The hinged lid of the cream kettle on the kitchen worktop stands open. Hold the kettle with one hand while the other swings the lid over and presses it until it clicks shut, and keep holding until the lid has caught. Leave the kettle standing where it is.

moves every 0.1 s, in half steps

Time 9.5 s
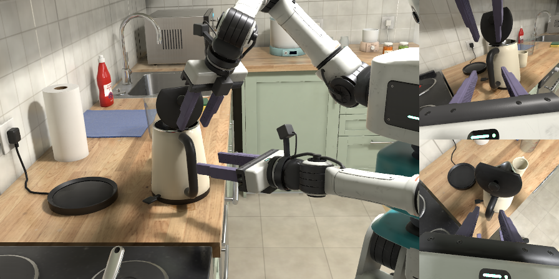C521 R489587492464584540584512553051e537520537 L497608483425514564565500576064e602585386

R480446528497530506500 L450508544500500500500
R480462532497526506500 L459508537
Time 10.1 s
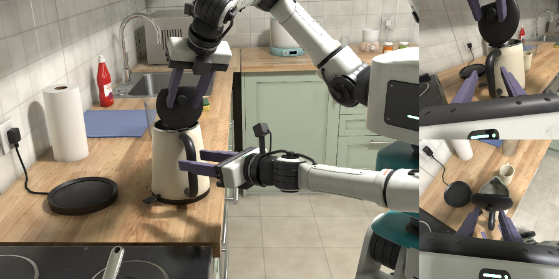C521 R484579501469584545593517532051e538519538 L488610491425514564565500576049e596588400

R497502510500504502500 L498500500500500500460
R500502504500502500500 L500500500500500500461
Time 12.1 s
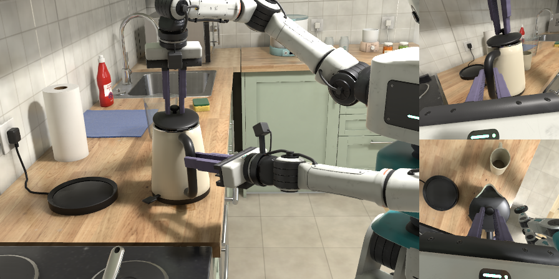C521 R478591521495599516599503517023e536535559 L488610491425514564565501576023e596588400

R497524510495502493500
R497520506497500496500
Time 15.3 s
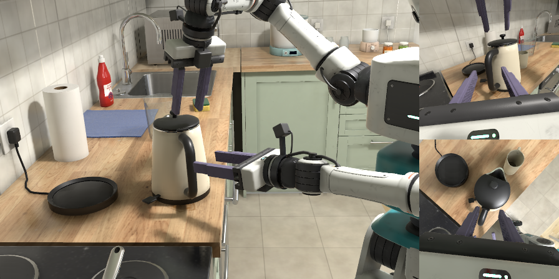C521 R487585504479595523584505554051e538527554 L499607482424514564564500577064e601585389

R529542441509468507500 L570478454
R521556446509466507500 L554484468
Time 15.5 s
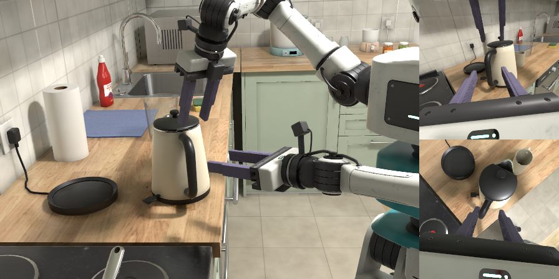C521 R491590497474593524576505565051e538525551 L507605477424514564564500577064e605581381

R514564455509466507500 L536490484
R504566468509470505500 L517494494
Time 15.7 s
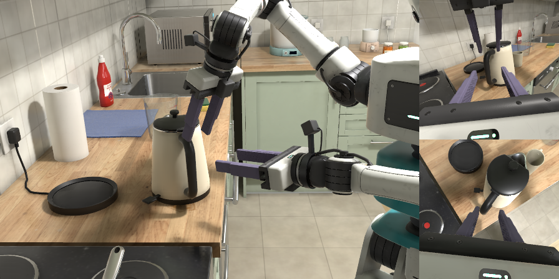C521 R492598493468591525567504574051e537525548 L510604476424514564564500577064e608580377

R494564479507472505500
R487560488507474505500
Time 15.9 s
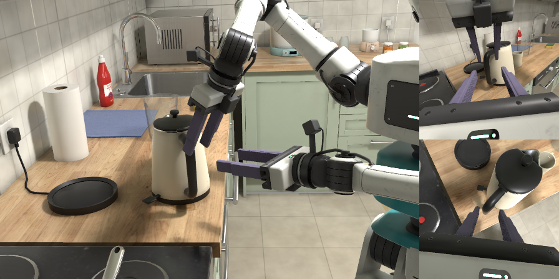C521 R491605491463590524559502581051e535526546 L510604476424514564565500576064e608579377

R487552494505478505500 L500500502
R484544498505482505500
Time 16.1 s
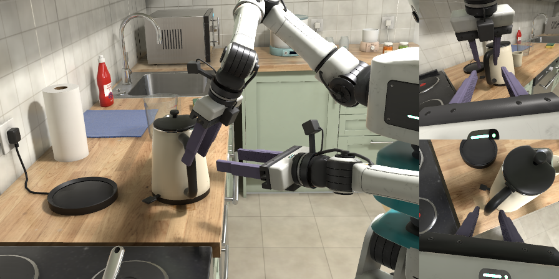C521 R489610490460588523552501585051e533527544 L510604476424514564565500576064e608579377

R484536502503484504500e485520504
R487528505503486504500
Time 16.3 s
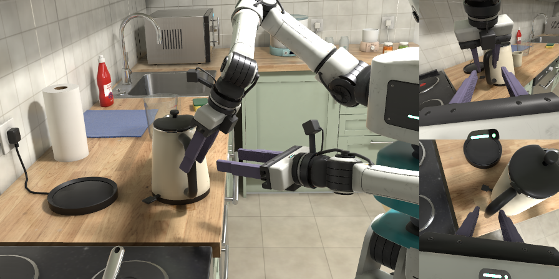C521 R487614491457587522547501588051e531529545 L510604476424514564565500576064e608579377

R489522505502490502460
R494514503502494502460
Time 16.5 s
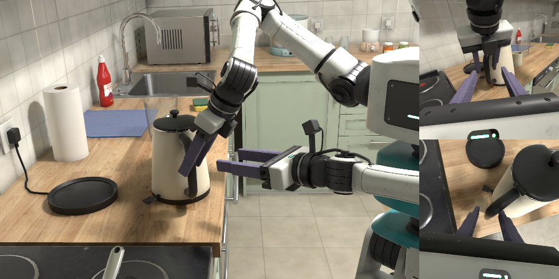C521 R486616491455587522544500590051e530530545 L510604476424514564565500576064e608580377

R496508502502496502460
R498502500500498500460
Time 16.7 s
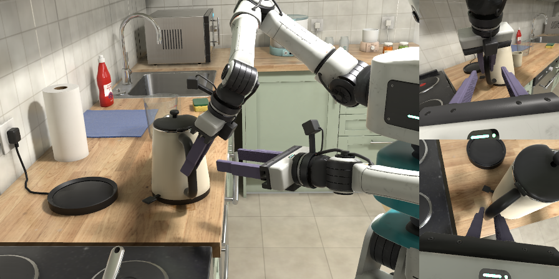C521 R486617491454586521543500590024e530530545 L510604476424514564565500576064e608580377

R498500500500500500474
R500500502
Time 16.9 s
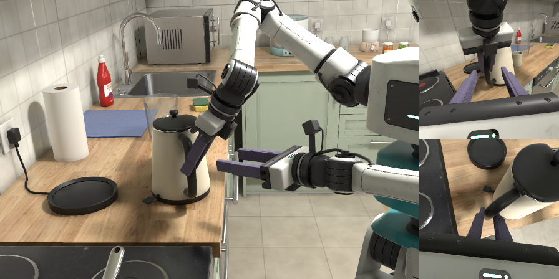C521 R486617491454586520543502590023e530531546 L510604476424514564565500576064e608580377

hold
hold
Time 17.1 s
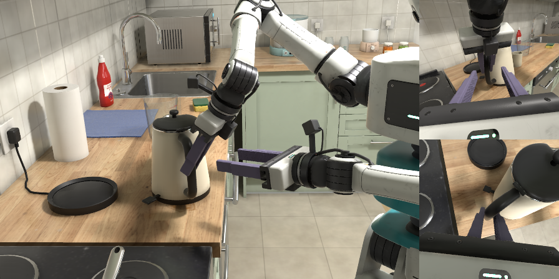C521 R486617491454586520543502590023e530531546 L510604476424514564565500576064e608580377

hold
R498500504504502497500
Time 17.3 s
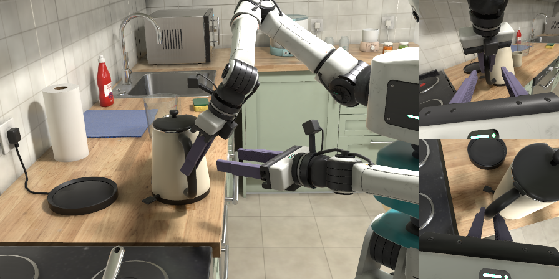C521 R486617491454587520543503590023e530531546 L510604476424514564565500576064e608580377

R491500507504506497500
R482500512506512499500
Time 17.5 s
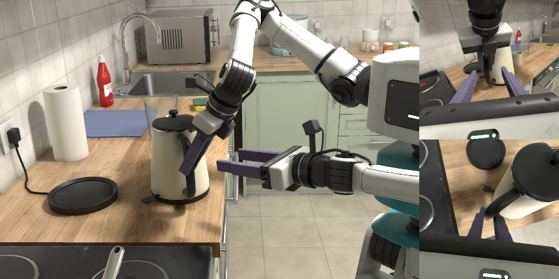C521 R485617492455587521546503589023e530531546 L510604476424514564565500576064e608580377

R476500517506518497500
R469500520506524497500
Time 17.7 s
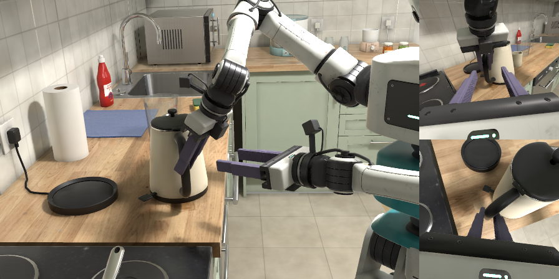C521 R481617493457587524553503585023e530531545 L510604476424514564565500576064e608580377

R465500522506526499500
R467500520506526499500
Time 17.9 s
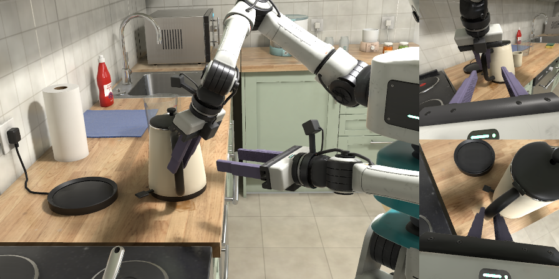C521 R477617495460587528561503579023e529531543 L510604476424514564565500576064e608579377

R469500520506524499500
R474500517506520497500
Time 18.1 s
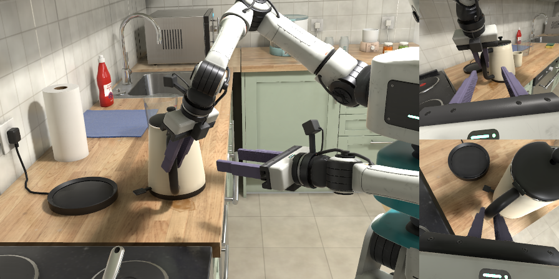C521 R474617497462587532568503573023e528531540 L510604476424514564565500576064e608579377

R478500513506514497500
R487500508506510499500
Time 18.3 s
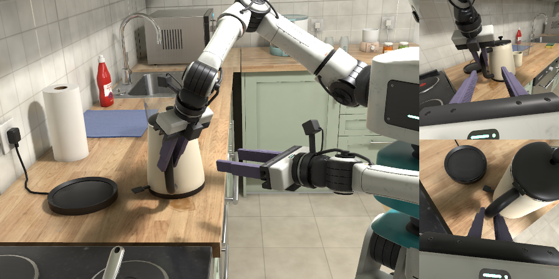C521 R472617498464587534572502569023e527531538 L510604476424514564565500576064e608579377

R493500507504506498500
R497500506504502497500
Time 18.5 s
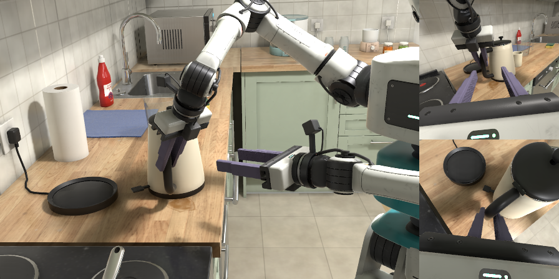C521 R471617498465587535573503568023e526531538 L510604476424514564565500576064e608579377

hold
R500500502
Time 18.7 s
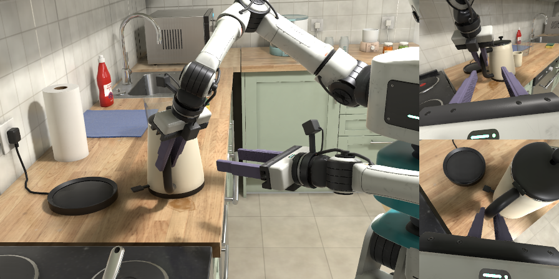C521 R471617498465587535573503568023e526531538 L510604476424514564565500576064e608580377

hold
R502500502504500497528
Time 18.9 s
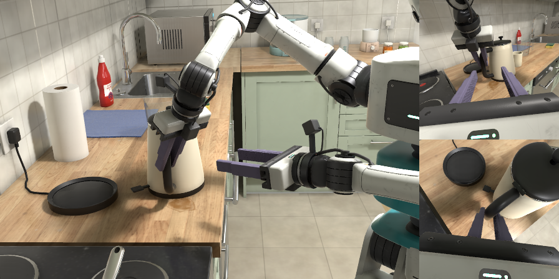C521 R471617498465587535573502568023e526531538 L510604476424514564565500576064e608580377

hold
hold
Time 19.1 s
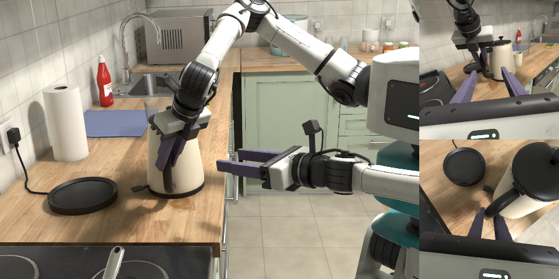C521 R471617499465587535573502568031e526531538 L510604476424514564565500576064e608580377

hold
hold
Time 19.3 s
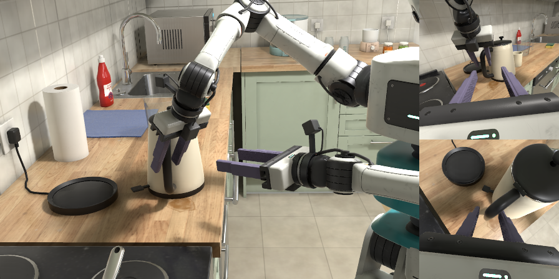C521 R471617499466587536573501568051e526531537 L510604476424514564565500576064e608580377

hold
R500498500
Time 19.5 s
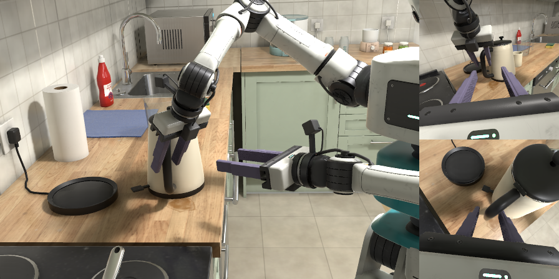C521 R471617499466587536573500568051e526531537 L510604476424514564565500576064e608580377

R502490496
R509476489
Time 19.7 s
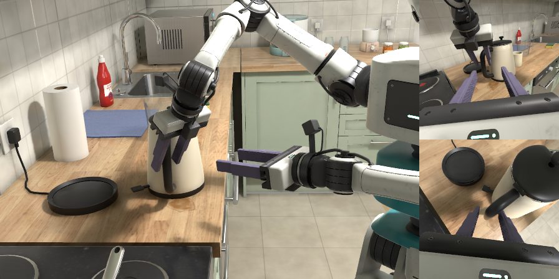C521 R472615498466587537573500568051e526531536 L510604476424514564565500576064e608580377

R519454480
R529436473e510486497
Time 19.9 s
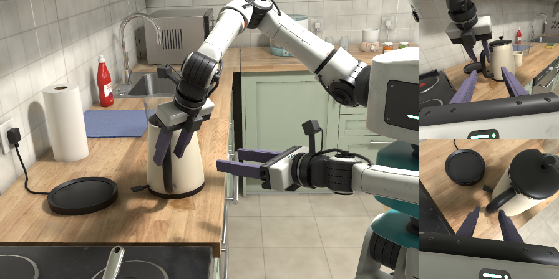C521 R474609496466587537573500568051e528529536 L510604476424514564565500576064e608580377

R536426468e508490499
R540424469e515480492
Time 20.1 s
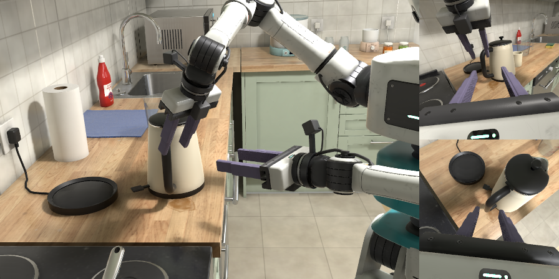C521 R479601492466587536573500568051e529528536 L510604476424514564565500576064e608580377

R540428473e520472486
R537440476
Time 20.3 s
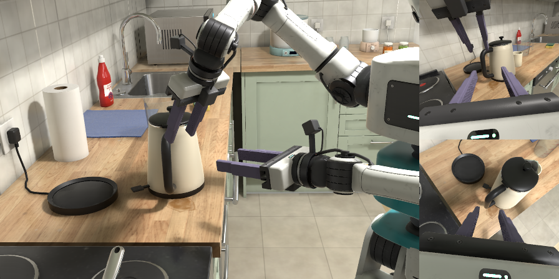C521 R483593489466587536573500568051e531524535 L510604476424514564565500576064e608580377

R528460483
R517476490
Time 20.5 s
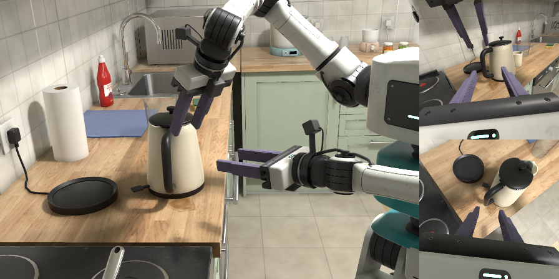C521 R486589488466587536573500568051e533522534 L510604476424514564565500576064e608580377

R506490497
hold
